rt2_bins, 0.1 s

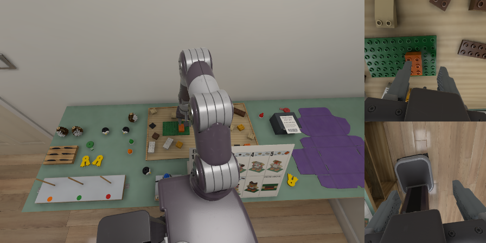R 306 -166 239, 0 0 -100, 0 -100 0, 94. L 49 568 72, 0 2 -100, 94 -34 -1, 48. Base. Head 81 57. Camera -50 72 865, 9 54 -84, 99 -16 0

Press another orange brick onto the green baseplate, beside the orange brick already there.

0 128 128 128 128 128 128 0 145 122 131 127 128 95 126 128 128 128 128 128
